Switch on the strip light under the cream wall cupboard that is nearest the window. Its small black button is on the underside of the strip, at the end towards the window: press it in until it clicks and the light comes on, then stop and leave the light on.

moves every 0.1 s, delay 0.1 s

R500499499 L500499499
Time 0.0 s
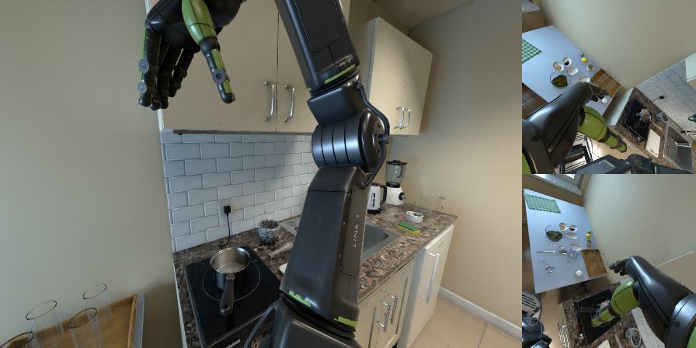C511 R475485309500600500403500523096t515488623i521606624m504606625r487607622l472604602e534501319 L424483228544549575589463473096t515512623i521394624m504394625r487393622l472396602e432513143

Rt507504501i500503499m500501500
Rt537527501i501509496m500509499r500504499
Rt558557487i503525486m500522495r499513495l497504497
Rt551582467i505530479m500539482r497528485l494509493
Rt511588453i505530475m500536479r496531480l490516486
Rt486562463i503516485r496522484l491516485
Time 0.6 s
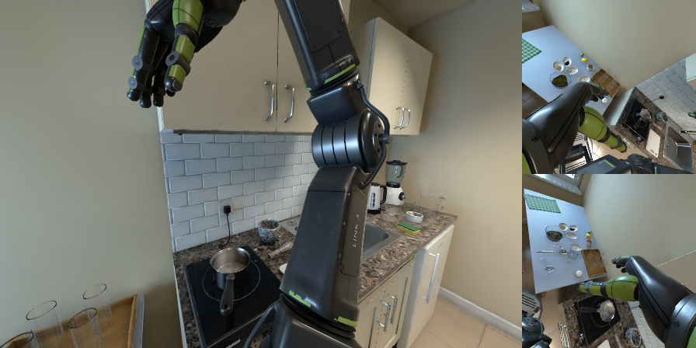C511 R475485309500600500403500523065t579554604i525631610m504638615r486627613l468608600e534501319 L424483228544549575589463473096t515512623i521394624m504394625r487393622l472396602e432513143

Ri501505495r498509492l494508492
Rt490509495i499499501m501499500
Rt496495505i493475519m500477515r500491507l499499500
Rt492480511i491443526m500425517r502445520l502477512
Rt482466511i493422519m501400482r506407496l510439505
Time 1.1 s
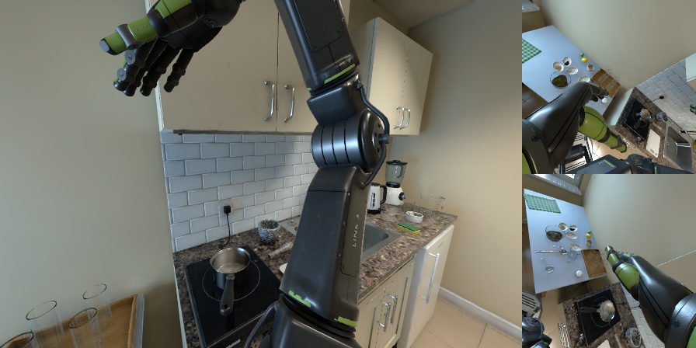C511 R475485309500600500403500523020t559597580i522626614m504638614r483636606l462616593e534501319 L424483228544549575589463473096t515512623i521394624m504394625r487393622l472396602e432513143

Rt470456501i497439506m502421455r507415461l515425476
Rt471465495m502465455r504453447l512448456
Rt480476493
Rt491491495i500493498m501499494l503498487
Rt496497496m500500498r500500497l501500495
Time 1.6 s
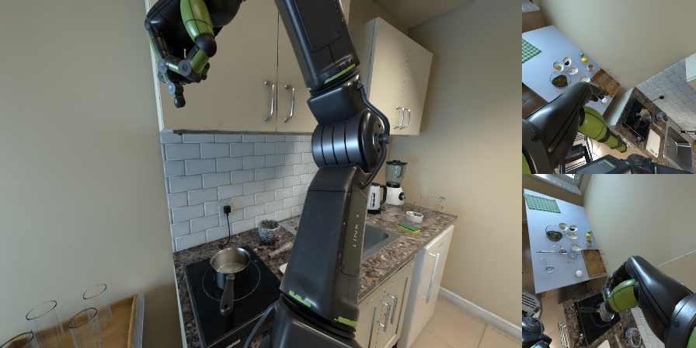C511 R475485309500600500403500523000t524547583i517554626m506543576r490540568l477538563e534501319 L424483228544549575589463473096t515512623i521394624m504394625r487393622l472396602e432513143

R498503504504498499500t498498498i500497499
R494508511511496496500i500498499
R489515521518493493500
R484521530525490490500 L500500500
R482525535529489488500
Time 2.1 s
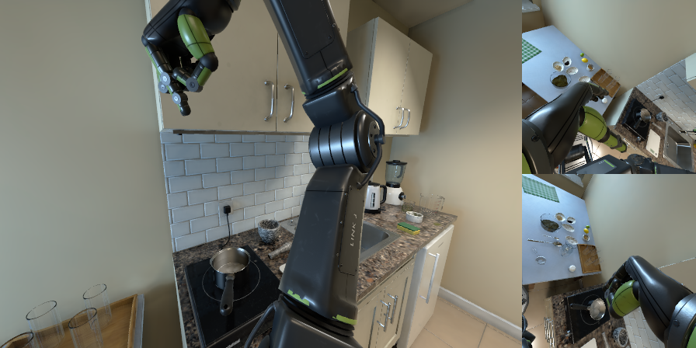C511 R472490317507598521401503516000t521544580i518546624m506544574r490540566l478538560e532502323 L424483228543549575589463473096t515512623i521394624m504394625r487393622l472396602e432513143

R482525537529489487500i500502501
R483525537529489486500
R484524536528489484500
R485522535528489483500
R484521535528490482500
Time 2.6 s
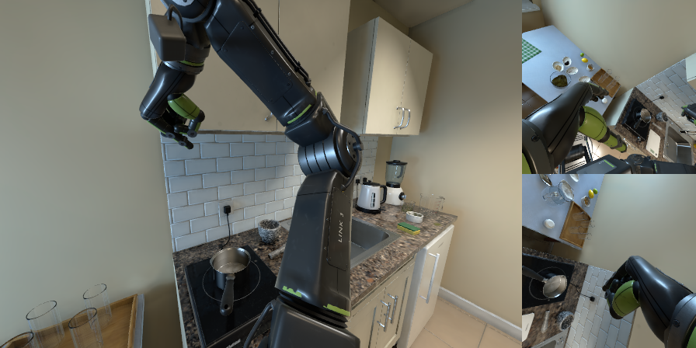C511 R462503340520567571404527502000t521544580i518548625m506544574r490540566l478538560e530507330 L424483228544549575589463473096t515512623i521394624m504394625r487393622l472396602e432513142

R484519534527492481500
R483517533526493481500
R483515532526494480500
R483514532526495479500
R483512531526495478500
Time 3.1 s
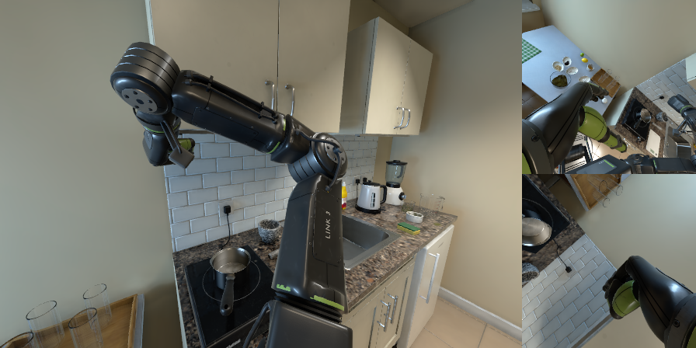C511 R453511360524514596419558511000t521544580i518548625m506544574r490540566l478538560e526510335 L424483228544549575589463473096t515512623i521394624m504394625r487393622l472396602e432513142

R483510531526496478500
R482506533526496479500
R482502535526496478500
R483499536525496478500
R483496536525496478500
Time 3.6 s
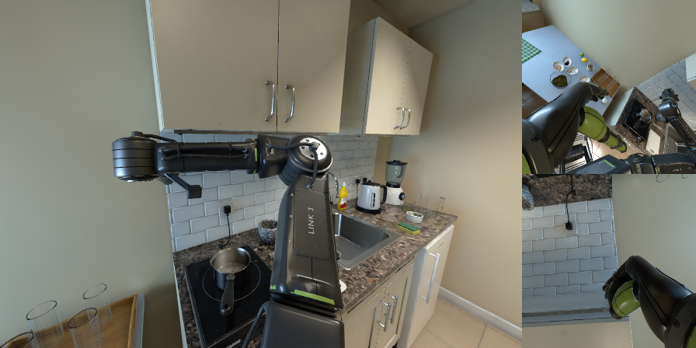C511 R442513379511459590447574540000t521544580i518548625m506544574r490540566l478538560e520511337 L424483228544549575589463473096t515512623i521394624m504394625r487393622l472396602e433513142

R485495533523497481500
R489494527519497484500
R493494519514498488500
R496495512509499492500
R498496506505499496500
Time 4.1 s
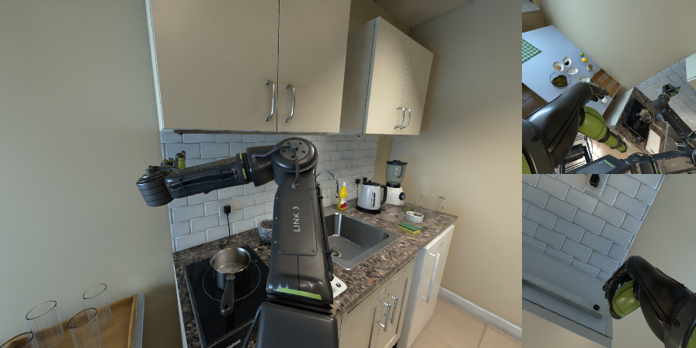C511 R434511393489430570467569564000t521544580i518548625m506544574r490540566l478538560e517512338 L424483228544549575589463473096t515512623i521394624m504394625r487393622l472396602e433513142

R500497502503499498500
hold
R501498499
hold
hold
hold
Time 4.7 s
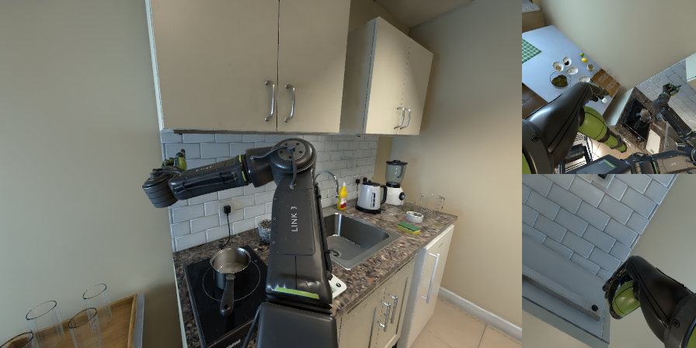C511 R433510395486427567468568566000t521544580i518548625m506544574r490540566l478538560e517512339 L424483228544549575589463473096t515512623i521394624m504394625r487393622l472396602e433513142

hold
hold
R503497497
hold
R502497497
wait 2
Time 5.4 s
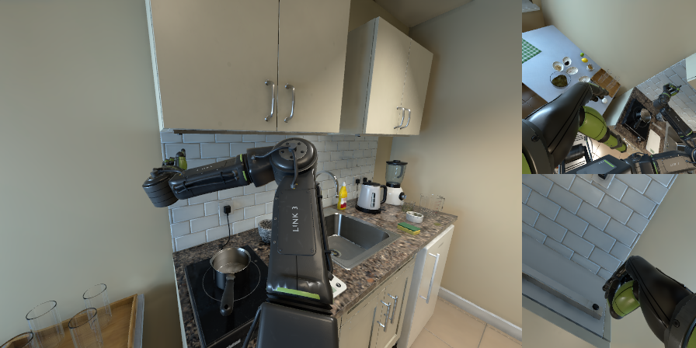C511 R433510394486427567468568566000t521544580i518548625m506544574r490540566l478538560e517512338 L424483228544549575589463473096t515512623i521394624m504394625r487393622l472396602e432513142

R501497498 L501499498
R499489498
R498481497e499502502
R498478497e501506505
R500479498e501502501
R501483499e500498498
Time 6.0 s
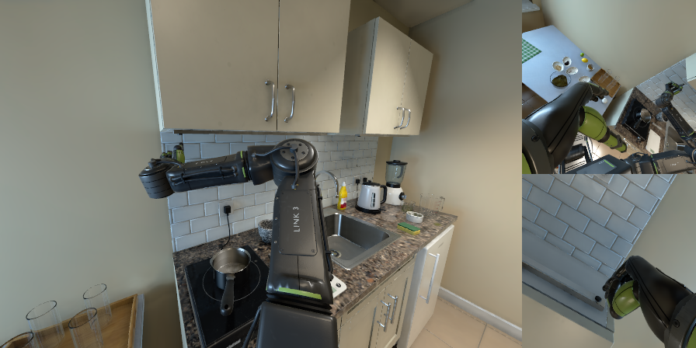C511 R432502394486427567468568566000t521544580i518548625m506544574r490540566l478538560e517512339 L424483228544549575589463473096t515512623i521394624m504394625r487393622l472396602e433513142

R501488498
R501491498
R501493498
R502494498
R502493498
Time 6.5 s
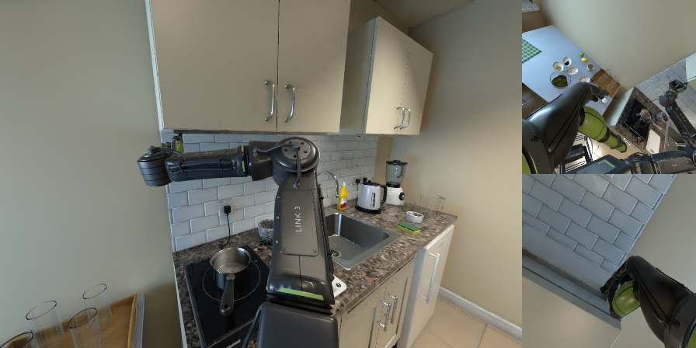C511 R432498394486427567468568566000t521544580i517548625m506544574r490540566l478538560e518511338 L424483228544549575589463473096t515512623i521394624m504394625r487393622l472396602e433513142

hold
hold
R502503498
R503513496i500498499
R506522491
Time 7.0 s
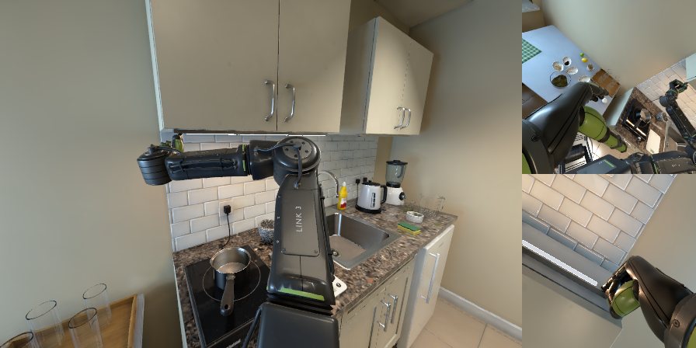C511 R433499394486427567468567567000t521544580i517549625m506544574r490540566l478538560e518512338 L424483228544549575589463473096t515512623i521394624m504394625r487393622l472396602e433513142

R509527485
R513527479
R516524474
R519519471
R519514470
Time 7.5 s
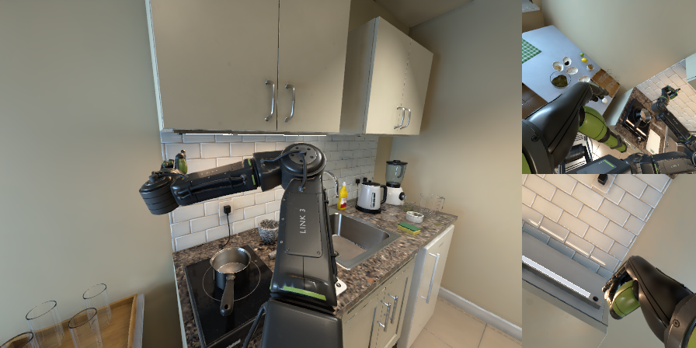C511 R439513384486427567468568566000t521544580i518545624m506544574r490540566l478538560e523515340 L424483228544549575589463473096t515512623i521394624m504394625r487393622l472396602e433513142

R518510472
R515506477
R508503487
hold
R501499499
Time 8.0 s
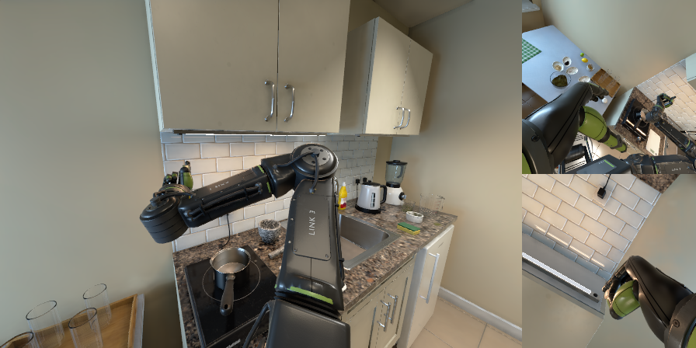C511 R446518373486427567468568566000t521544580i518545624m506544574r490540566l478538560e526515339 L424483228544549575589463473096t515512623i521394624m504394625r487393622l472396602e432513143

hold
hold
Rt500500508i499510503m500500504
Rt498492528i498528505m499505522r500498513l500499505
Rt495469543i499546504m498528544r499508537l500501527
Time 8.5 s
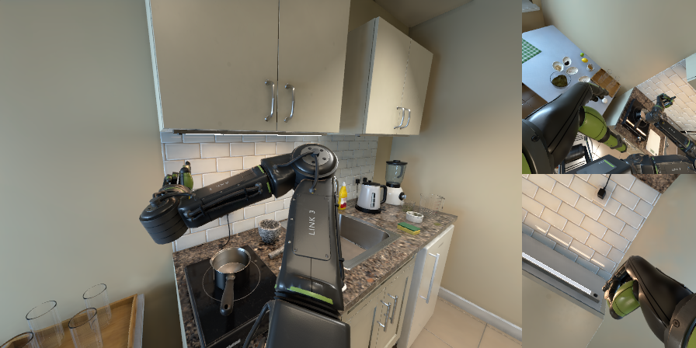C511 R446517373486427567468568566000t521544590i517554626m506543581r490539569l478538560e526515339 L424483228544549575589463473096t515512623i521394624m504394625r487393622l472396602e432513142

R500499499t495451535i504550499m498551544r497544553l497525546
Rt496452516i502536496m499551528r498561542l493560538
Ri504519496m500534508r499552518l494562516
Rt499488497i502508497m500518500r500527501l498538498
Rm500509499r500513498l501514495
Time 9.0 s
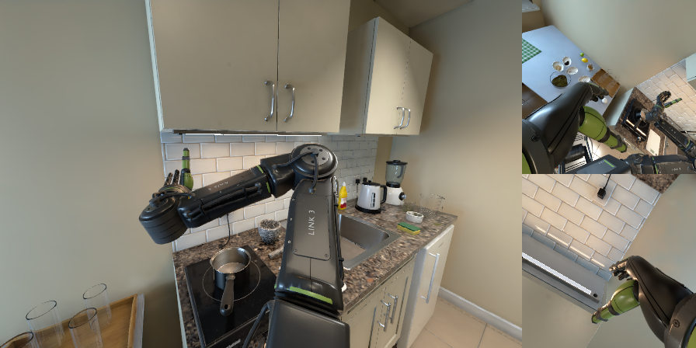C511 R446518373486427567468568566096t515490624i520604625m504601626r488599623l472598605e526515339 L424483228544549575589463473096t515512623i521394624m504394625r487393622l472396602e432513142

hold
Rt500499500m500502500
Rl500502499
Rl499502499
Rl499502499
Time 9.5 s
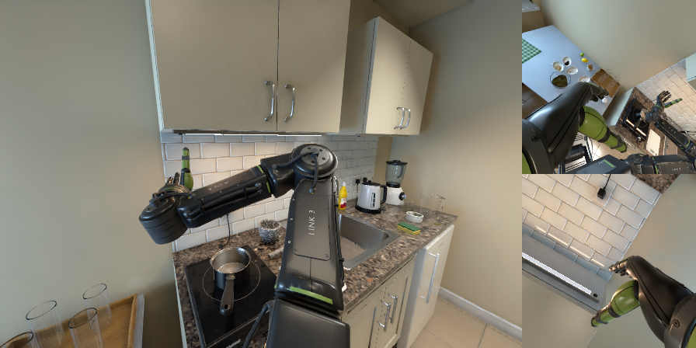C511 R446518373486427567468568566096t515488623i521602626m504606625r488606622l472603603e526515339 L424483228544549575589463473096t515512623i521394624m504394625r487393622l472396602e432513142

hold
hold
hold
hold
hold
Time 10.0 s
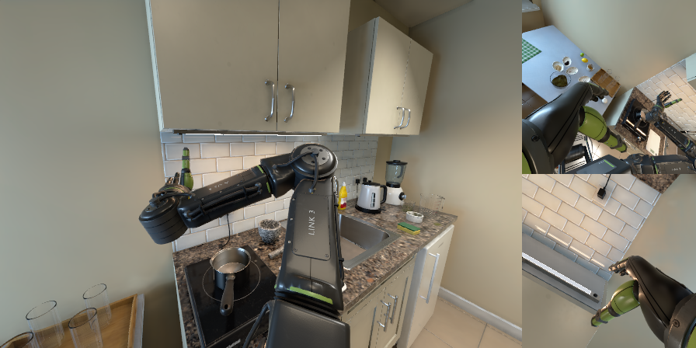C511 R446518373486427567468568566096t515488623i521602626m504606625r488606622l472604602e526515339 L424483228544549575589463473096t515512623i521394624m504394625r487393622l472396602e432513142

hold
hold
hold
hold
hold
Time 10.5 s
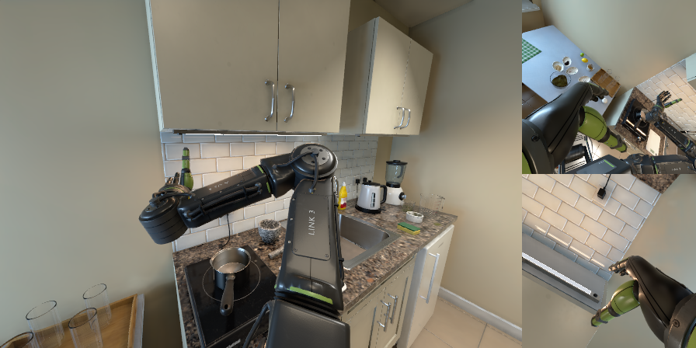C511 R446518373486427567468568566096t515488623i521602626m504606625r488606622l472604602e526515339 L424483228544549575589463473096t515512623i521394624m504394625r487393622l472396602e432513142

done
